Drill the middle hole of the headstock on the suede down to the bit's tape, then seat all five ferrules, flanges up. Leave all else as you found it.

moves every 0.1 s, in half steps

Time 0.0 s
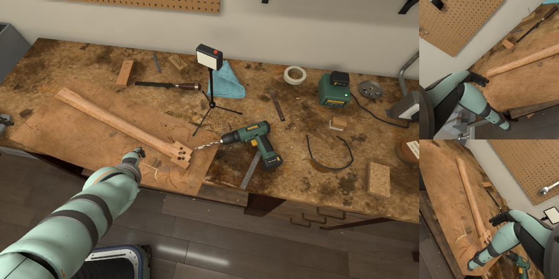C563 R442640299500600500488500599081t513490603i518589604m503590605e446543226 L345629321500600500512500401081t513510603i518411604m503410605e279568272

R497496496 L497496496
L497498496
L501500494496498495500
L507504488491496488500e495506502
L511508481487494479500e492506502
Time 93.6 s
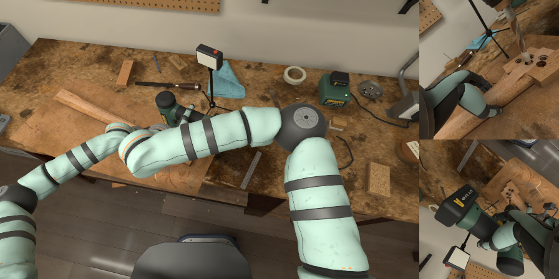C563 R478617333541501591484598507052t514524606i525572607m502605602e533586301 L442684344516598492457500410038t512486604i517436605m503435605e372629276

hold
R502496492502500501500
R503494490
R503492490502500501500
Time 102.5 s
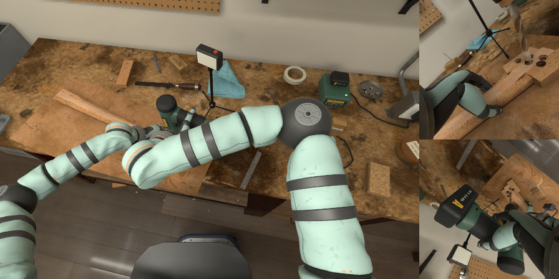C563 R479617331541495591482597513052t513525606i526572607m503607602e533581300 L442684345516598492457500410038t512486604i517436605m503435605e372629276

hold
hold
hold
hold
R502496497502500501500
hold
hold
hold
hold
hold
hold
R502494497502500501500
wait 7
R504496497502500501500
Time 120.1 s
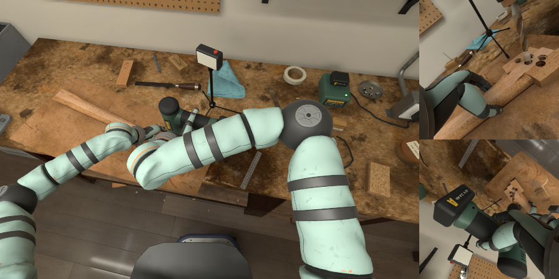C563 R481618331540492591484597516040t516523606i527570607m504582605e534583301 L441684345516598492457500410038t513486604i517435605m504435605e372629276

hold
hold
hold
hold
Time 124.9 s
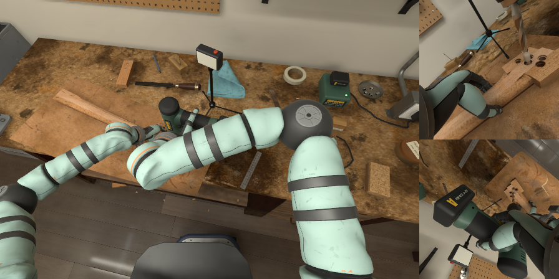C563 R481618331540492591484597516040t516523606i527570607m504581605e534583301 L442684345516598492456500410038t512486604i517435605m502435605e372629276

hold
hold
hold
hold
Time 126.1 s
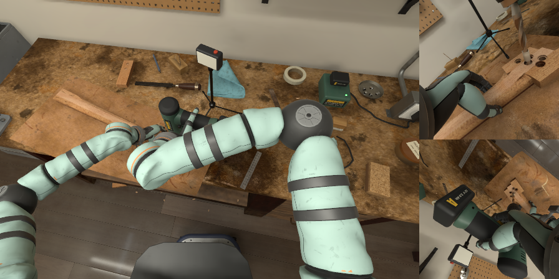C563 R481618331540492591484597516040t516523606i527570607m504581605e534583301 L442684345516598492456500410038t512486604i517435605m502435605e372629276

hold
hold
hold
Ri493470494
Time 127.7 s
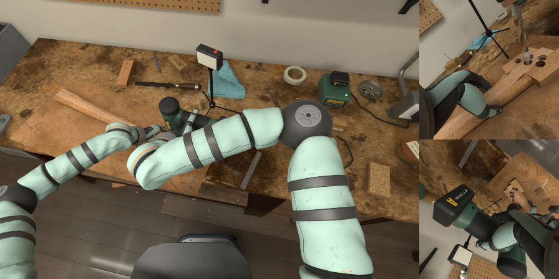C563 R481619331540492591484597516039t516523607i527569607m504578605e534583301 L442684345516598492456500410038t512486604i517435605m502435605e372629276

hold
hold
hold
hold
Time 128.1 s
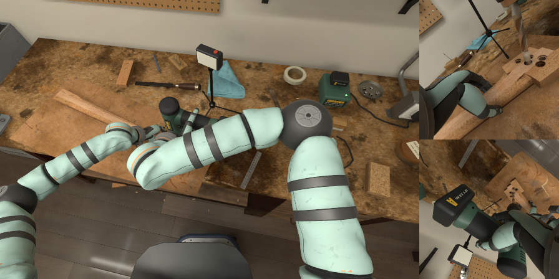C563 R481619331540492591484597516039t516523607i527569607m504578605e534583301 L442684345516598492456500410038t512486604i517435605m502435605e372629276

hold
hold
R501502498
hold
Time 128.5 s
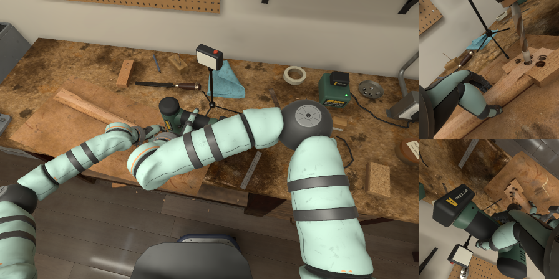C563 R481619332540492591484597516039t516522607i527569607m504578605e534583301 L442684345516598492456500410038t512486604i517435605m502435605e372629276

R500502496
R500502496
hold
hold
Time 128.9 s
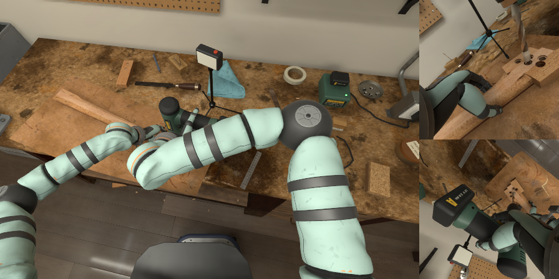C563 R481619331540492591484597516039t516522607i527569607m504578605e534583301 L442684345516598492456500410038t512486604i517435605m502435605e373629276

hold
hold
hold
hold
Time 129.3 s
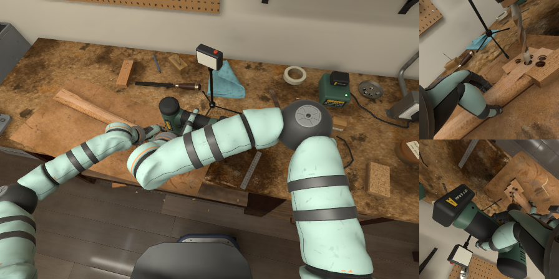C563 R481619331540492591484597516039t516522607i527569607m504578605e534583301 L442684345516598492456500410038t512486604i517435605m502435605e373629276

hold
hold
hold
hold
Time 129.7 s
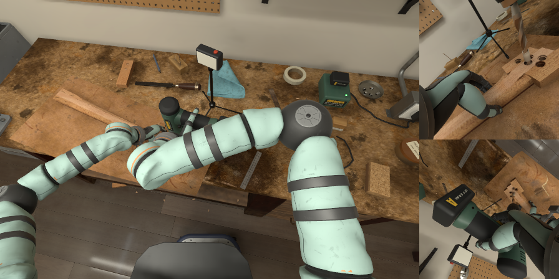C563 R481619331540492591484597516039t516522607i527569607m504578605e534583301 L442684345516598492456500410038t512486604i517435605m502435605e373629276

hold
hold
hold
hold
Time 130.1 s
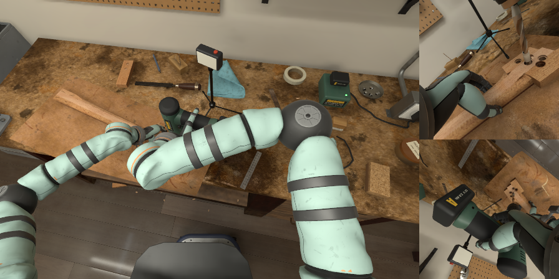C563 R481619332540492591484597516038t516522607i527569607m504578605e534583301 L442684345516598492456500410038t512486604i517435605m502435605e373629276

hold
hold
R502502497
hold
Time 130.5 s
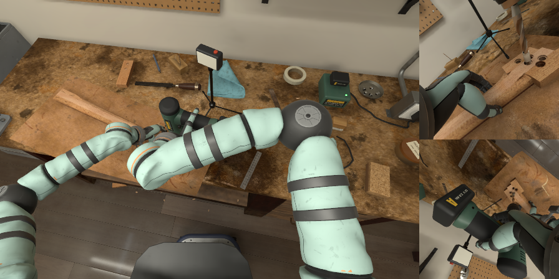C563 R481619331540492591484597516038t516522607i527569607m504578605e534583301 L442684345516598492456500410038t512486604i517435605m502435605e372629276

R500502496
hold
hold
hold
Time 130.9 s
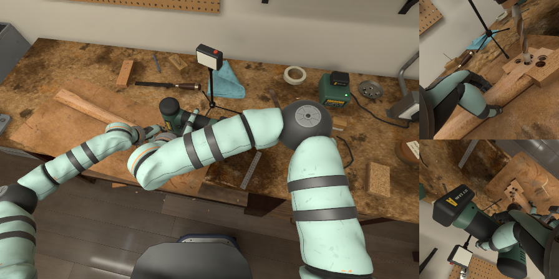C563 R481619331540492591484597516038t516522607i527569607m504578605e534583301 L442684345516598492456500410038t512486604i517435605m502435605e372629276

hold
hold
hold
hold
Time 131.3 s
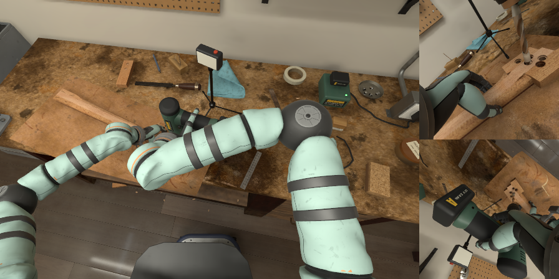C563 R481619331540492591484597516038t516522607i527569607m504578605e534583301 L442684345516598492456500410038t512486604i517435605m502435605e373629276

hold
hold
hold
hold
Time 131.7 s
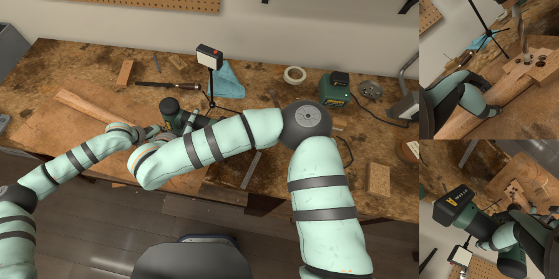C563 R481619331540492591484597516038t516522607i527569607m504578605e534583301 L442684345516598492456500410038t512486604i517435605m502435605e373629276

Rm500498500
Rm500490500
Rm499489500
hold
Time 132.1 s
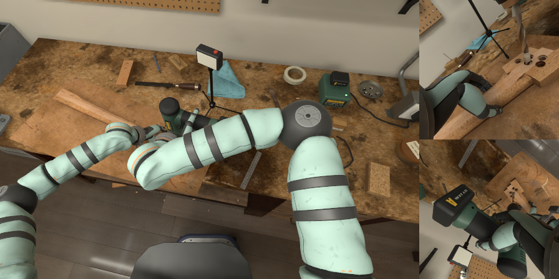C563 R481619331540492591484597516038t516522607i528569607m504577605e534583301 L442684345516598492456500410038t512486604i517435605m502435605e373629276

hold
Rm499491500
hold
hold
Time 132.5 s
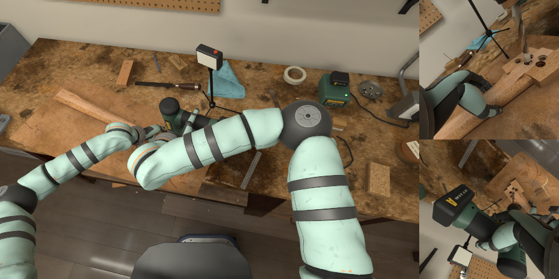C563 R481619331540492591484597516038t516522607i527569607m504577605e534583301 L442684345516598492456500410038t512486604i517435605m502435605e373629276

hold
hold
hold
R501502498 Lt504468490i500523494m502516495
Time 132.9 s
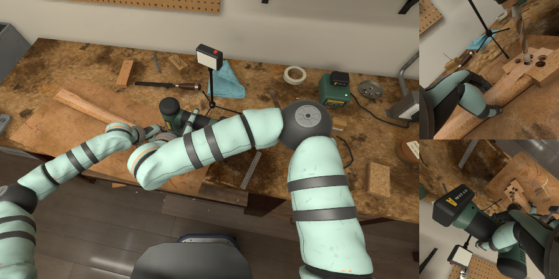C563 R481619331540492591484597516038t516522607i527569607m504577605e534583301 L442684345516598492456500410038t512486604i517435605m502435605e373629276

hold
hold
R500502496
hold
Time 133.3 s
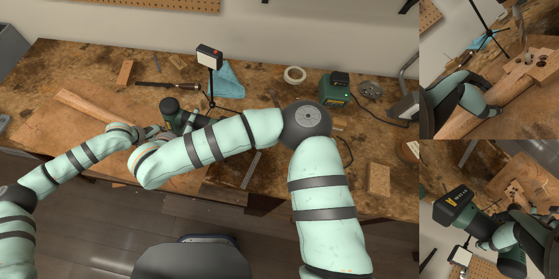C563 R481619332540492591484597515038t516522607i527569607m504577605e534583301 L441684345516598492457500410038t512486604i518436605m504435605e372629276

hold
hold
hold
hold
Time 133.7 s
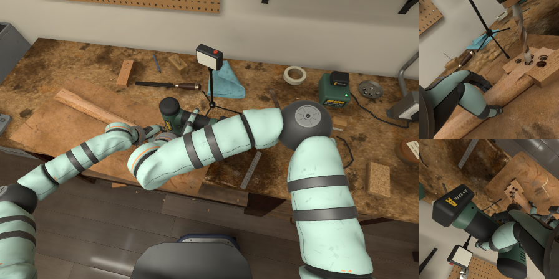C563 R481619332540492591484597516038t516522607i527569607m504577605e534583301 L441684345515598492457500410038t512486604i518436605m504435605e373629276

hold
hold
hold
hold
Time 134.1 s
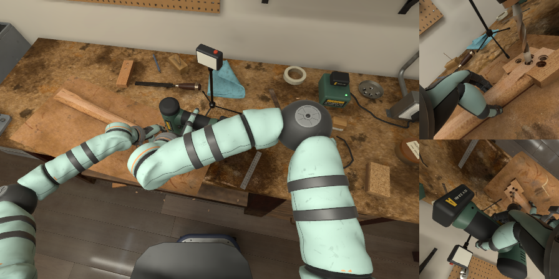C563 R481619332540492591484597516038t516522607i527569607m504577605e534583301 L441684345515598492457500410038t512486604i518436605m504435605e373629276

hold
hold
hold
hold
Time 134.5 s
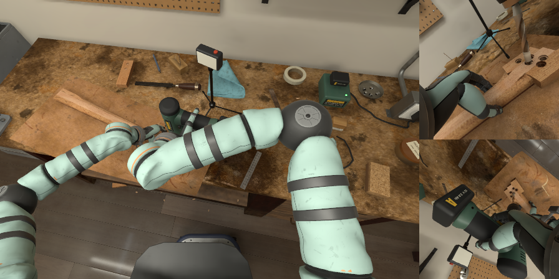C563 R481619332540492591484597516038t516522607i527569607m504577605e534583301 L441684345515598492457500410038t512486604i518436605m504435605e373629276

Lt505467490
hold
hold
hold
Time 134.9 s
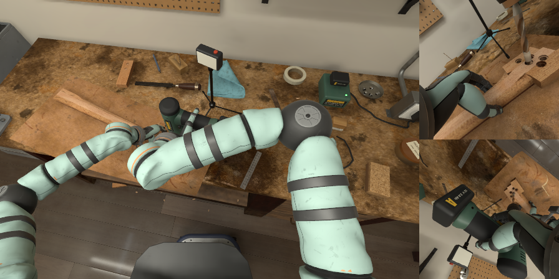C563 R481619332540492591484597516038t516522607i527569607m504577605e534583301 L441684345515598492457500410038t513486604i518436605m504435605e373629276

hold
hold
hold
hold
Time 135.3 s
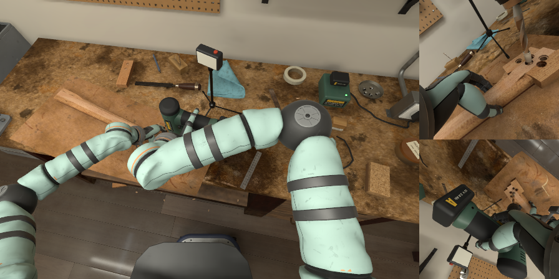C563 R481619332540492591484597515038t516522607i527569607m504577605e534583301 L442684345515598492457500410038t513486604i518436605m504435605e372629276

hold
hold
hold
hold
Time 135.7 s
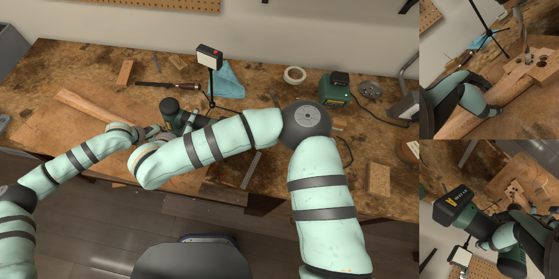C563 R481619332540492591484597515038t516522607i527569607m504577605e534583301 L442684345515598492457500410038t513486604i518436605m504435605e372629276

hold
hold
hold
hold
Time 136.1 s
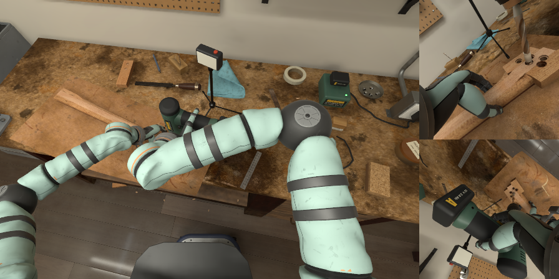C563 R481619332540492591484597515038t516522607i527569607m504577605e534583301 L442684345515598492457500410038t513486604i518436605m504435605e372629276

R500502496
Re499514502
hold
hold
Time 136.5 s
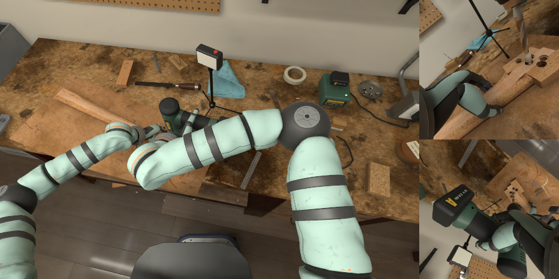C563 R481619331540492591484597516038t516522607i527569607m504577605e534584301 L441684345515598492457500410038t513486604i518436605m504435605e373629276

hold
hold
hold
hold
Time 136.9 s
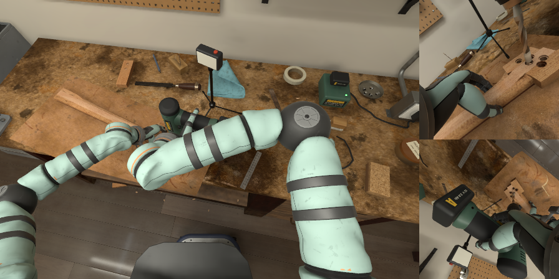C563 R481619331540492591484597516038t516522607i527569607m504577605e534584301 L441684345515598492457500410038t513486604i518436605m504435605e373629276

hold
hold
Rm499497500
Rm499489500
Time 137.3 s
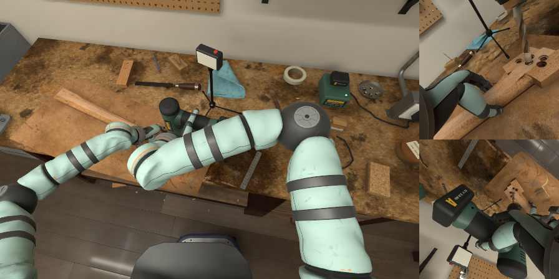C563 R481619331540492591484597516038t516522607i527569607m504577605e534584301 L441684345515598492457500410038t513486604i518436605m504435605e373629276

Rm499488500
Lt506467489
Rm499490500
Ri492471493
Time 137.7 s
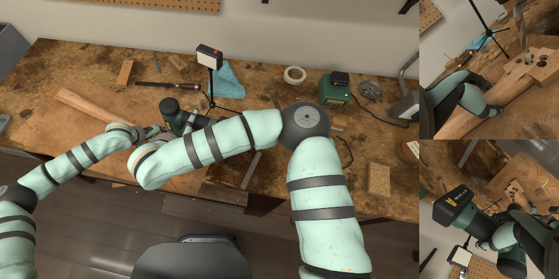C563 R481619331540492591484597516037t516522607i527569607m504575605e534584301 L441684345515598492457500410038t513486604i518436605m504435605e373629276

hold
R502502497
hold
hold
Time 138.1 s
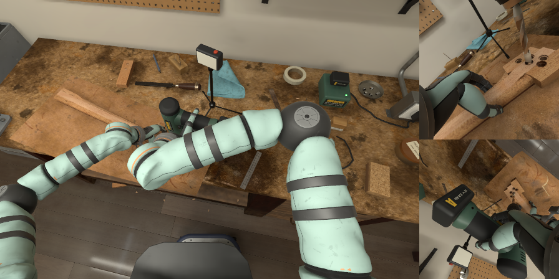C563 R481619332540492591484597516037t516521607i527568607m504575605e534584301 L441684345515598492457500410038t513486604i518436605m504435605e373629276

hold
hold
hold
hold
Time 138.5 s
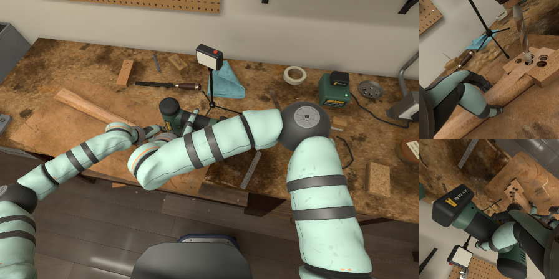C563 R481619332540492591484597516037t516521607i527568607m504575605e534584301 L441684345515598492456500410038t513486604i518436605m504435605e372629276

hold
R500502496
hold
hold
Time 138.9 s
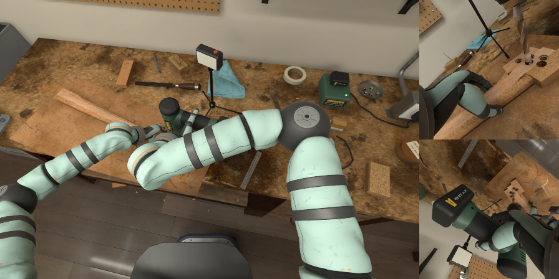C563 R481619332540492591484597516037t516521607i527568607m504575605e534584301 L441684345515598492456500410038t513486604i518436605m504435605e372629276

hold
hold
hold
R502504497
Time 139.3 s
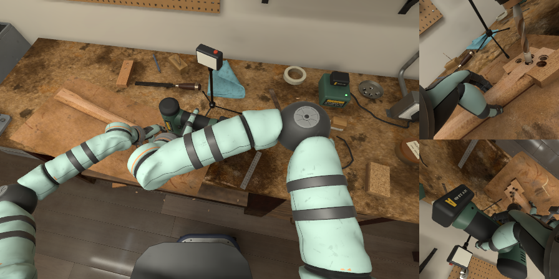C563 R481619332540492591484597516037t516521607i527568607m504575605e534584301 L441684345515598492456500410038t513486604i518436605m504435605e373629276

hold
hold
R500502496
hold
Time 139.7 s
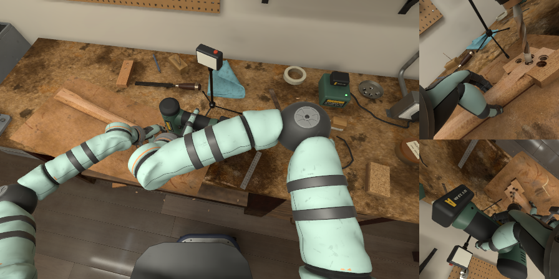C563 R481620332540492591484597516037t516521607i527568607m504575605e534585301 L441684345515598492456499410038t513486604i518436605m504435605e373629276

hold
hold
hold
hold
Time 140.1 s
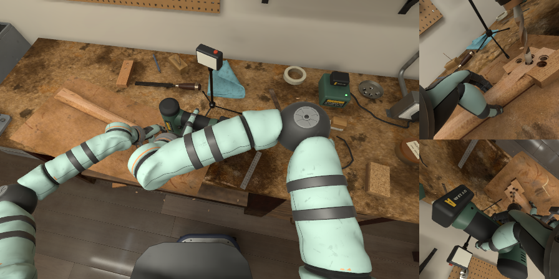C563 R481620332540492591484597516037t516521607i527568607m504575605e534585301 L441684345515598492456500410038t513486604i518436605m504435605e373629276

hold
hold
hold
R500502496
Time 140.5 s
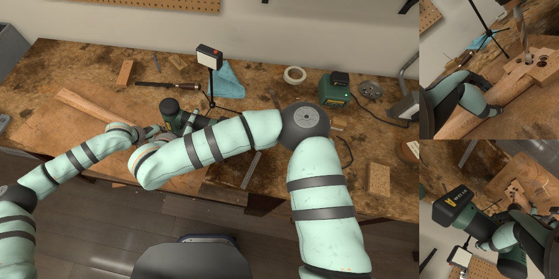C563 R481620332540492591484597516037t516521607i527568607m504575605e534585301 L441684345515598492456500410038t513486604i518436605m504435605e372629276

hold
R502504497
hold
hold
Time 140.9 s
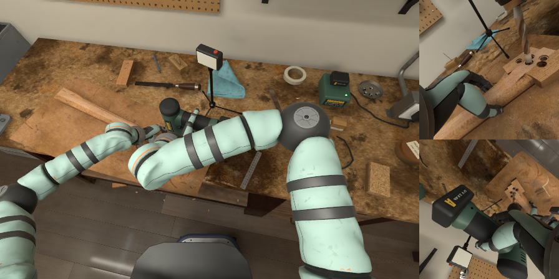C563 R481620332540492591484597516037t516521607i527567607m504574605e534585301 L441684345515598492456500410038t513486604i518436605m504435605e373629276

hold
hold
hold
hold
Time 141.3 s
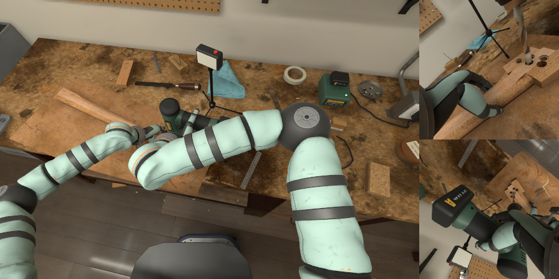C563 R481620332540492591484597516037t516521607i527567607m504574605e534585301 L441684345515598492456500410038t513486604i518436605m504435605e373629276

hold
hold
hold
hold
